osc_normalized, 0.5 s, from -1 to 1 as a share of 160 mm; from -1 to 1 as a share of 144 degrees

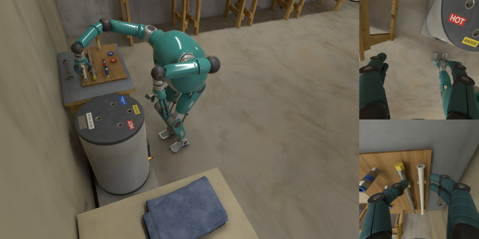R 609 -315 905, -7 -30 -95, 97 -25 0, 44, tips 0 -31 146, 12 30 147, -12 30 147. L 424 428 1029, 0 0 -100, 0 -100 0, 126, tips 0 75 145, 12 -74 147, -12 -74 147. Base. Camera 943 1296 2001, -42 -54 -73, -81 58 3

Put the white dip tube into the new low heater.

[0.002, -0.096, -0.248, 0.000, 0.000, 0.003, 0.30, 0.000, 0.000, 0.000, 0.000, 0.000, 0.000, 0.000, 0.000, 0.000, 0.000, 0.000, 0.000, 0.000, 0.000, 0.000, -1.00, 0.000, 0.000, 0.000, 0.000, 0.000, 0.000, 0.000, 0.000, 0.000, 0.000, 0.000, 0.000]
